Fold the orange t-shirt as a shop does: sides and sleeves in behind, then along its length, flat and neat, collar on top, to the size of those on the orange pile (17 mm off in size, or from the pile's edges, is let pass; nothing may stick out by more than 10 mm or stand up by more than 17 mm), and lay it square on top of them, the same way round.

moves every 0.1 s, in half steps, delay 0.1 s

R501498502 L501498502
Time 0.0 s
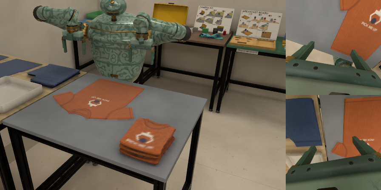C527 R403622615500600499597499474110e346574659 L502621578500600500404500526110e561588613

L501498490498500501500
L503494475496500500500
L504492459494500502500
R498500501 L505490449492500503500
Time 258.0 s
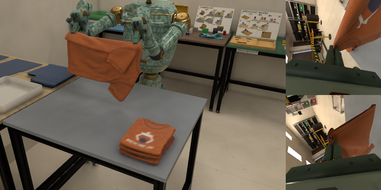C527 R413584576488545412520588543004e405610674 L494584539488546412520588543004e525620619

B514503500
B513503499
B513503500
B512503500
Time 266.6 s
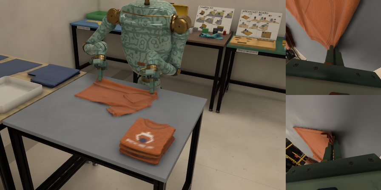C527 R437670622502582443536553577004e404643716 L519670585501582442535554577004e560662663

L500500500
R500500500
hold
hold
hold
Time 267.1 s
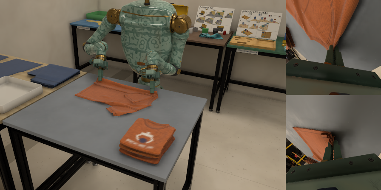C527 R438670623502582443536553577004e404643717 L520670585502582443536553577004e560662663

R501500502500500500514 L500500500500500500514
R501500502500500500512 L501500502500498500513
hold
R500498500500500500504 L501498502500500500517
R501498502
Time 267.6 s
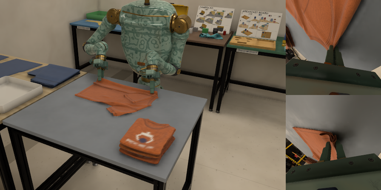C527 R438670623502582443536553577018e404643717 L520670585502582443535553577004e560662664

R502496503 L501498502502500499520
R503496508 L502496506504502500500
R504496509 L504494509506502501500e498500497
Le512502485
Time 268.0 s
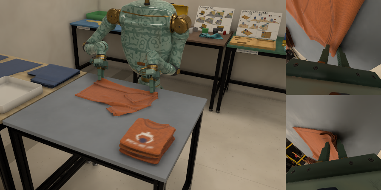C527 R438670624502582443536553577021e404643717 L520670586502583444536552578024e558662664

R501498502500500500505 L501498502503500501500e521502477
R501498502 L501498502e517500479
R504496509 L502494506504502500505e499500498
R506494513 L504494509506502501500
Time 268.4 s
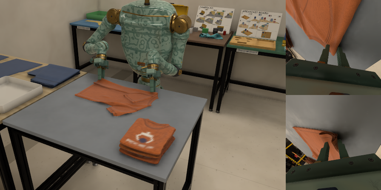C527 R438669625502582443536553577026e404642718 L520669586501584446536550579024e562662660

R505494508 L503496508e499500498
R502498503 L501498502503500501497e517502482
R501498502 L503496501e508500483
R503494508504500500504 L503492505507502500500e478500502
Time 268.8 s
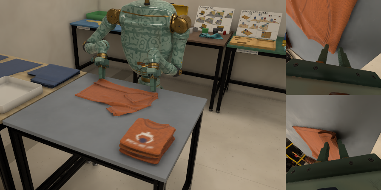C527 R439668626502582443536553577026e404642719 L521668588500586448536548580029e562662659

R505492511506500498500 L502492506510502501500e472498501
R503494505 Le509498477
R503496501500500500497 Le541500457
Le550498449
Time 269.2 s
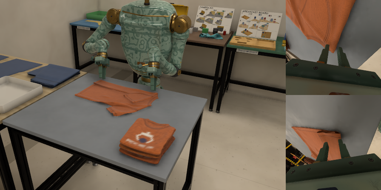C527 R440667628503583445536551578030e403642718 L521667589500588452537544582026e561662657

R500500500 L500498500501500502505e549492447
Le548488445
L500500500501502502497e549484442
Le546480439
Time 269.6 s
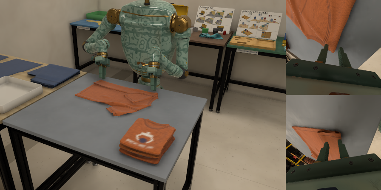C527 R440667628503583445536551578027e403642718 L521667589499588452537544582031e572661646

L500498500500500500500e544474436
Le545466430
Le545456426
Le541450423
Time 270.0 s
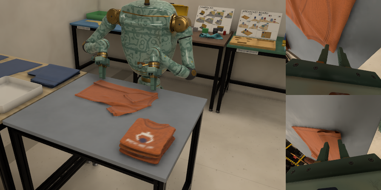C527 R440667628503583445536551578027e403642718 L521667589499588452537545581027e582655631

Le536444422
Le530438426
Le524432427
Le517432434
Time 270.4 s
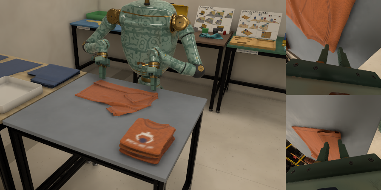C527 R440667628503583445536551578027e403642718 L521667588500588452537545581027e591639611

Le510432439
R499498503502500499504 L498498501504500502505e507436448
R502490506505500497500 L501492502511502502500e507454467
R505480511509500496500 L503484505516504502500e509470485
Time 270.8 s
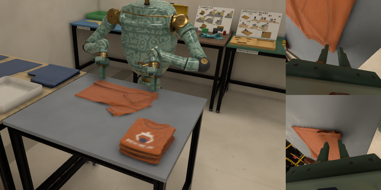C527 R440667628503584445536550578031e403642718 L521667588500588453537544582032e592629602

R506474513511500495500 L503478505517504501500e510476489
R505470511513500494500 L505476504517504501500
R505468511513500494500 L504476502518504502500
R505470511512500497500 L503474501516504502503
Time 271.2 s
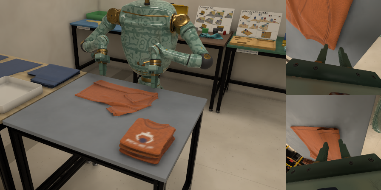C527 R441662630506587452538543582031e400639713 L522663589498593464539534586032e595623599

R503482508 L503484501510502501500
R501494502 L501496502503500501496
hold
hold
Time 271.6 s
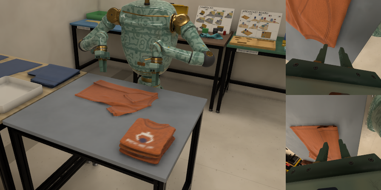C527 R442658632507590456539538584031e398637709 L523660589496596471540528587032e596620597

L500498500
hold
hold
R499496498 L500498500502500499500
R496486491504500500500 L496486493504500500500
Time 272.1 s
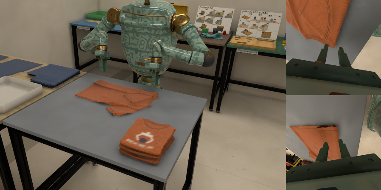C527 R441657631508590456539538584031e398637709 L523659589497596471540528587031e596619597

R491474482510500501500e490486454 L493474485506500498500
R486466475511500502500 L490466480508500497500
R486462471513502501500 L487462480509500499504
R484460468514502503500 L484460475510500501500
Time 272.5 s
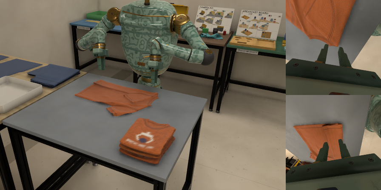C527 R439652627507593463539532586031e396633700 L521654586498597476541523589031e594616594

R483462466516500502500 L482460471512500500500
R479464461516502502500 L477460467511500498500
R479466456516502502500 L474462464511502498500
R477470453514500503500 L471464462509502499500
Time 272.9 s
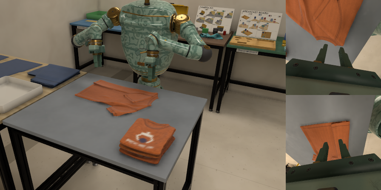C527 R435644619505596474540522589031e392623686 L516645579499599484541515590035e588609590

R475472450512500504500e509466447 L466466458507500500500e457484485
R474472448511502502500e512468449 L461468454507500500500e450486485
R474474448511502502500e513466451 L458470453507500500500e445482485
R474476445511502502500e516468451 L457472452504500500500e442482488
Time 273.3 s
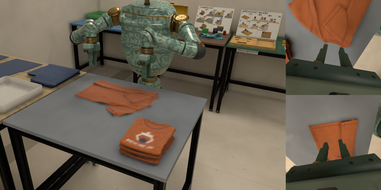C527 R428637606503599485540512591031e394612671 L507637568499600492542507591035e576603585

R474478445511502502500 L453474449504500500500
R474482448508500502500 L451476450504500500500
R474486448508500502500 L451478450504500500500
R475490450508502502500e526466459 L452482452503500501500
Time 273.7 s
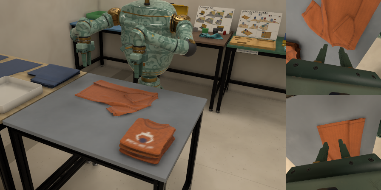C527 R423633595502600493541506591031e398606663 L497632558501600497542503591035e565600583

R477492450507502503500 L456486454503500501504
R479494456505500504500 L458490458503500501500
R482498464504500502500 L463494465501500502497
R489498479 L480496480
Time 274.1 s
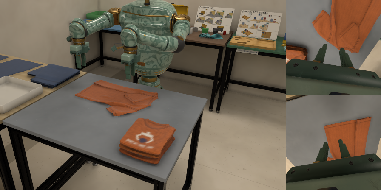C527 R417632584501600500542500591031e406599652 L487629548500600501542499591037e545595585

L494498494497500499500
hold
hold
hold
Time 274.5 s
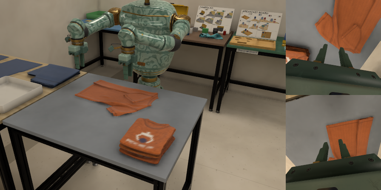C527 R417632583501600499542500591031e407599652 L486629547501600500542499591036e544594586

hold
hold
R501500502 L500500500
R500510500503500501500e493496497 L500510500e502510496
R500526500e483502499 L500526500e507520488
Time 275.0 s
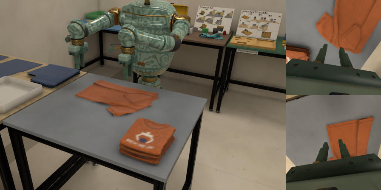C527 R417632583501600499542500591031e407599652 L486630547501600500542500591036e544594586

R499540498e476516499 L501542497502500499500e512528482
R499550498e474526500 L499550498e513534480
R500554500e476532499 L498554501e516540480
R501544502e479530497 L501542502e516534480
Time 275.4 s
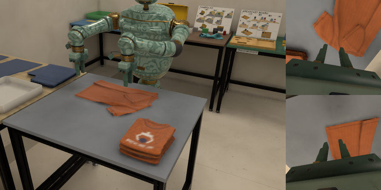C527 R417643583500600501542499591031e402602651 L486640547501600501542499591036e546601582

R501538502e479530497 L501538502e514532481
R501536502e481528496 L500536500e511530481
R501538502e479528497 L501538502e513532480
R501536502e479526497 L501536502e515528479
